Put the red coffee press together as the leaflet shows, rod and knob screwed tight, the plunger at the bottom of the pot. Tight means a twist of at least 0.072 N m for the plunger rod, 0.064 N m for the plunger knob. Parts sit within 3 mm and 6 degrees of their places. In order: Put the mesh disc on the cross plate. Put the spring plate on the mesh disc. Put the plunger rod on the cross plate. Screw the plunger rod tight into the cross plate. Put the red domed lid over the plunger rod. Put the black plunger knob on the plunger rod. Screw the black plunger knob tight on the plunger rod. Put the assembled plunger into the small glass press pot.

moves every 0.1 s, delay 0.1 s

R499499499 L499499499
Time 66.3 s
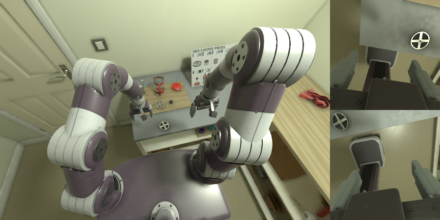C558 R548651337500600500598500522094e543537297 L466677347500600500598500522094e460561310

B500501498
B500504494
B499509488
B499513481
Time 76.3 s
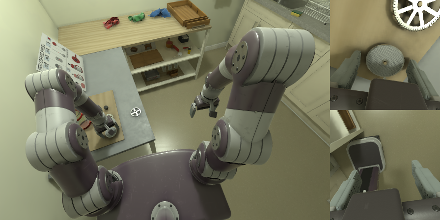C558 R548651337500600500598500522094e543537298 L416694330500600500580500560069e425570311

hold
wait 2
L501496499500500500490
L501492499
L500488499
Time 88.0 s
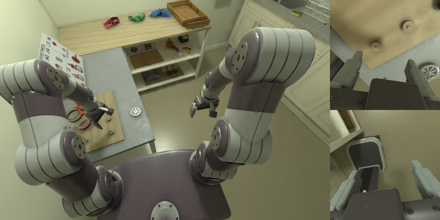C558 R548651337500600499598500522094e543537298 L410668334500600501522499597065e426552295

L453472471498458501484
L454473474498459501500
L460479479499465501500
L469486483499473501500
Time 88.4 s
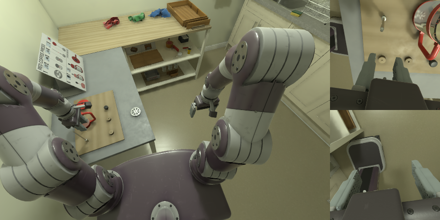C558 R548651337500600499598500522094e543537298 L391657322500600501462499593034e420547285

L480493490499484501500
L490499495499492500500
L497501498
L499500499500499501500
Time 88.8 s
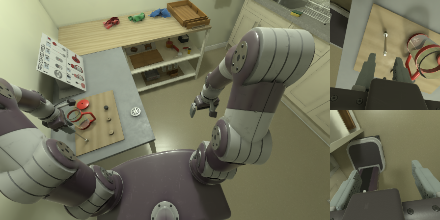C558 R548651337500600500598500522094e543537298 L383655318501600500443500582034e417547284

L500499499
hold
hold
hold
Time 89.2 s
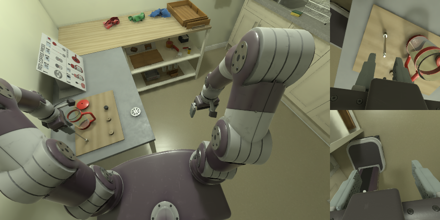C558 R548651337500600500598500522094e543537298 L383655318500600500443500582034e418547284

L499502498
L498506497
L498512497
L499517497
L500520498
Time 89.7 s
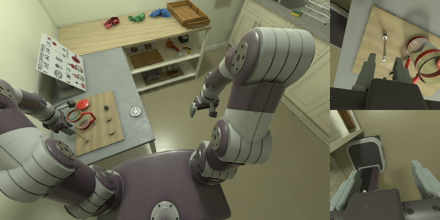C558 R548651337500600500598500522094e543537298 L382659317500600500443500582034e415550285

L500520499
L501516499
L501510499
hold
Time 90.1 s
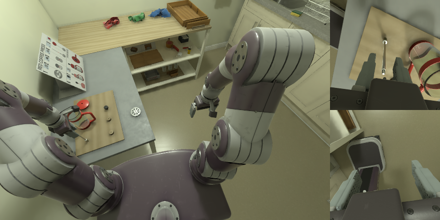C558 R548651337500600499598500522094e543537298 L382667317500600500443500582034e412554288

hold
hold
L500499499500500500466
hold
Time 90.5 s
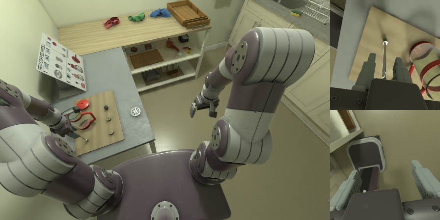C558 R548651337500600499598500522094e543537298 L382668317500600500443500582034e412554288

hold
hold
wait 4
L501495499
L501490499
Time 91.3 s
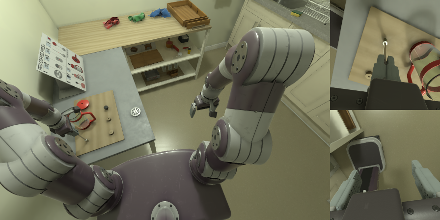C558 R548651337500600499598500522094e543537298 L382668317500600500443500582005e412553288

L501485499
L502483499
L508486503500499500500
L517492507500496500500
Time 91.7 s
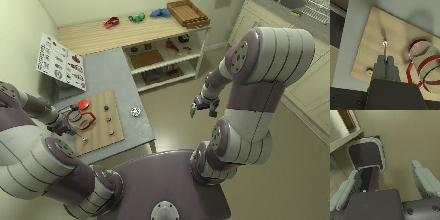C558 R548651337500600499598500522094e543537298 L383662317500600500443500582005e416550286

L531495515500493500500
L544496522500490499500
L552496529500488499500
L555496533500486499500
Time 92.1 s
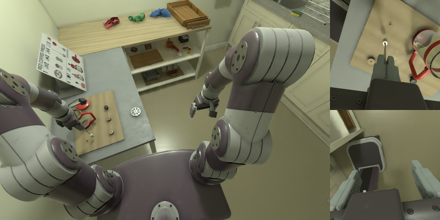C558 R548651337500600500598500522094e543537298 L398660325500600500433500575005e425548290

L554496537501486499500
L553496540501486499500
L552497542501486499500
L551498543501486499500
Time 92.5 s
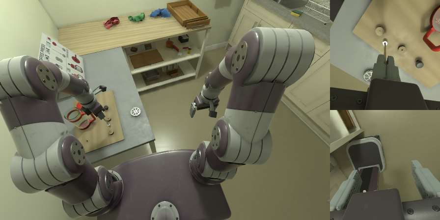C558 R548651337500600500598500522094e543537298 L421658342499600499419500559005e436550298

L551497544501486499500
L549498543501487500500
L542500537501488500500
L534503529501490499500
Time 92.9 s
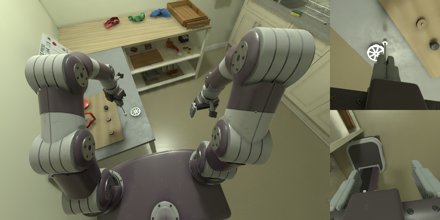C558 R548651337500600500598500522094e543537297 L442658361499600499409499542005e446557308

L521504518501494499500
L510504509
L503502503501499499500
L501500500
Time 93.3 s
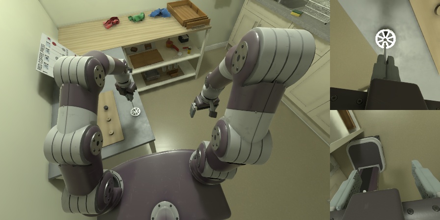C558 R548651337500600499598500522094e543537297 L450660368500600500406500534005e449560312

hold
hold
L498501499
L497503500
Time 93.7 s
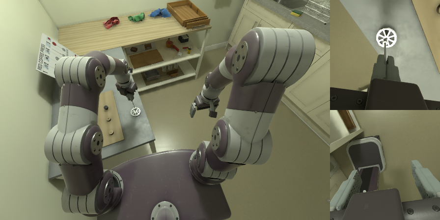C558 R548651337500600499598500522094e543537297 L450660368500600500406500534005e449561312

L497506500
L498507499
L499507499
L500506499
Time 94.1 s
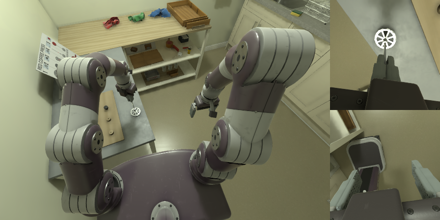C558 R548651337500600499598500522094e543537297 L449663368500600500406500534005e449562313

L500505499
L500503499500504500500
L499503499500524500500
L499503499500545500500
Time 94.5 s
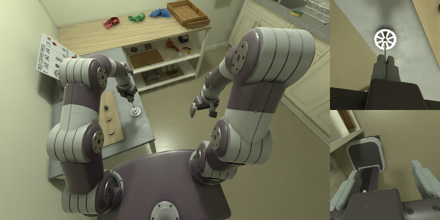C558 R547651337500600500598500522094e543537298 L449665369500600500412500548005e449563314

L499503499500555500500
L499503499500558500500
L499503499500558500500
L500503499500558500500
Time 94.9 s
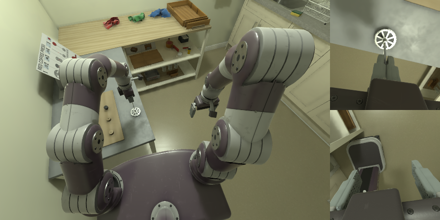C558 R547652337500600499598500522094e543537298 L449665369500600501477499597005e449563314

L500503499500558500500
L500503498499558500500
L500503498499558500500
L499503498500558500500
